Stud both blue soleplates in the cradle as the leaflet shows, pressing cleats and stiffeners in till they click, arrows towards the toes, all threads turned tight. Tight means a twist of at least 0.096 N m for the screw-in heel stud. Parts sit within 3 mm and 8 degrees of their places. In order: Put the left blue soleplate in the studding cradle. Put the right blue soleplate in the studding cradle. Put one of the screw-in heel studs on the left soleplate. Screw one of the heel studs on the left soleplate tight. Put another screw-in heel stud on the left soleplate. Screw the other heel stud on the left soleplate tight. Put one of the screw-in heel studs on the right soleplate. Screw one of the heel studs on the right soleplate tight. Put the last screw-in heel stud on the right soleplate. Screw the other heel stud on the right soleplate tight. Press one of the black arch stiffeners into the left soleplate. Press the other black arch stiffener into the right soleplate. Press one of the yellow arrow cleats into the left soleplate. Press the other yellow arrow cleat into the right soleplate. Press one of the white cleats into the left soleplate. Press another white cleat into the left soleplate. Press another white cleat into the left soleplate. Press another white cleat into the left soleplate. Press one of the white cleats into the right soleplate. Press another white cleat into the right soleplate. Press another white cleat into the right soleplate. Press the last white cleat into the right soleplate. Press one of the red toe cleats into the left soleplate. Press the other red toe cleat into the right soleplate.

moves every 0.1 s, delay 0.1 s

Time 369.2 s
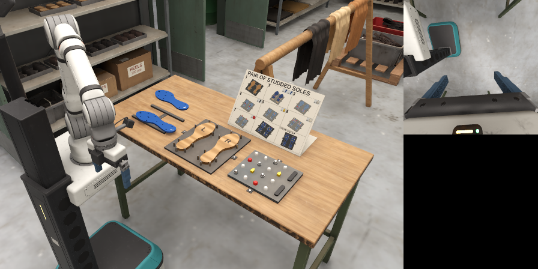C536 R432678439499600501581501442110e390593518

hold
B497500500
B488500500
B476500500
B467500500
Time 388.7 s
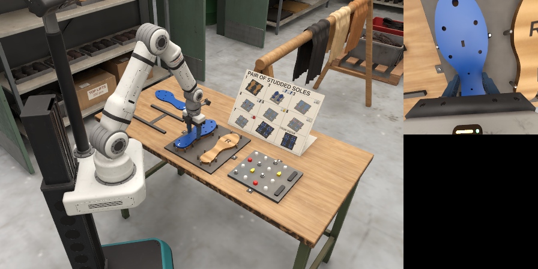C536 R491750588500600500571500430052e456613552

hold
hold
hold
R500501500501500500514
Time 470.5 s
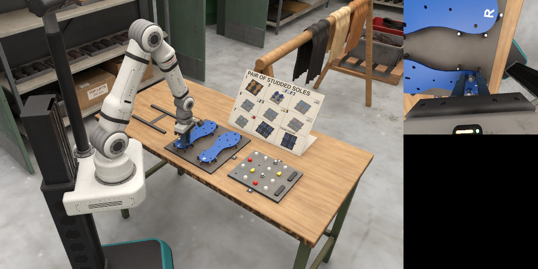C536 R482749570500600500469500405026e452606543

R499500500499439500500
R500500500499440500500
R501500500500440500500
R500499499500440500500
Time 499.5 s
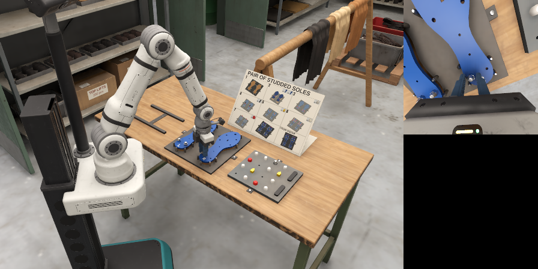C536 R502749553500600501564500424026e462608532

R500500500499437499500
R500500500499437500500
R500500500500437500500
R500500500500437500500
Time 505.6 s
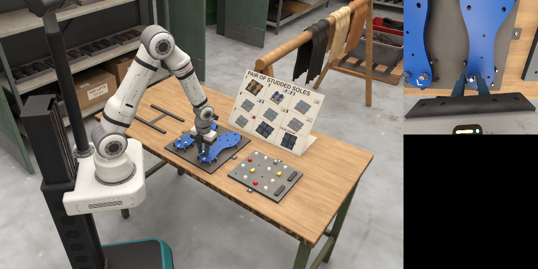C536 R502749553500600500593500464026e463608533

R500499500499443499475
R499499500499463499500
R500500500500485500500
hold
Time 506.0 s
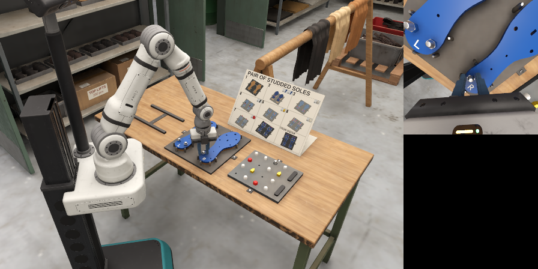C536 R502749553501600500599500517019e462608533

hold
hold
R500500500500504500500
R500500500500524500500
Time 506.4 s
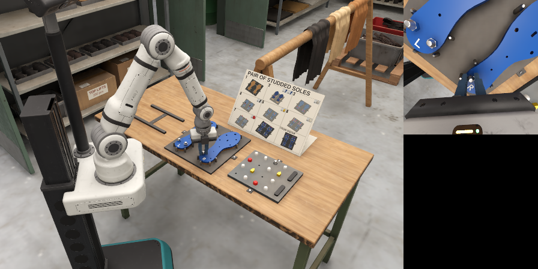C536 R502749553500600500599500517016e462608533

R500500500500547500500
R500500500500561500500
R500500500501564501500
R500500500501564501500
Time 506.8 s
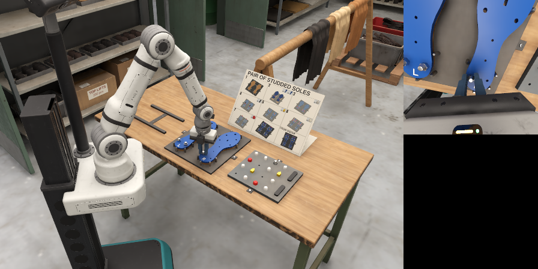C536 R502749553500600500589499455016e462608533

R500500499501564500500
R499501500501564500500
R499500500501564500500
R499500500501564501500
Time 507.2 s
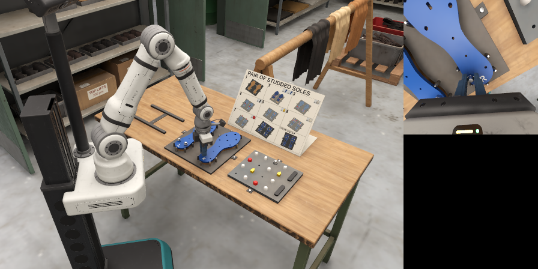C536 R502749553501600500510500401016e462608533

R499500500501564501500
R499500500501564500500
R500500501501563500500
R500500501501563500500
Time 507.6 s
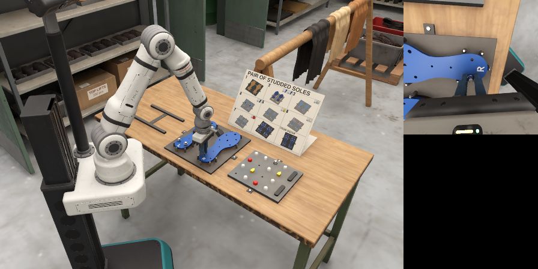C536 R502749553500600499430500429016e463608533

R500500501501563500500
R500500501501556500500
R500500501501547500500
R500500501501537499500
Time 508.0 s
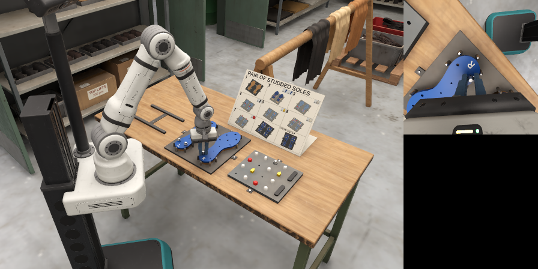C536 R502749553500600499400499491016e463608533

R501500501501529499500
R501500501501521499500
R501500501501516500500
hold
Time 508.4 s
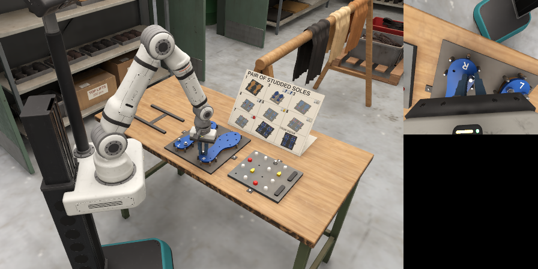C536 R502749553500600500405500530016e463608533

hold
R501500501500501499500
hold
hold
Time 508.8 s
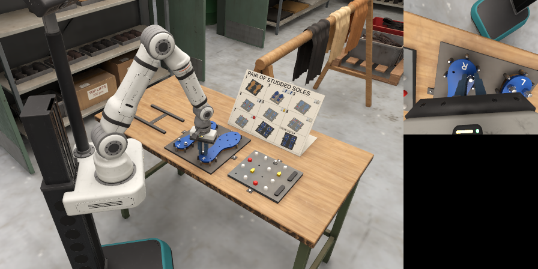C536 R502749553500600499406500533016e462608533

hold
R501500500501500500510
hold
hold
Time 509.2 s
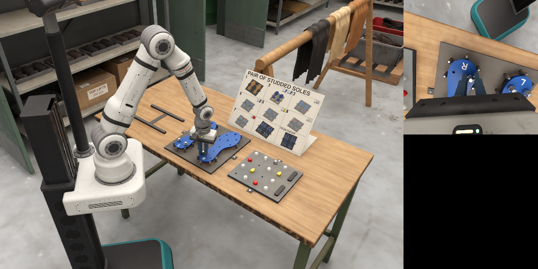C536 R502749553500600500406500533016e463608533

hold
hold
hold
R500496500
R501489500
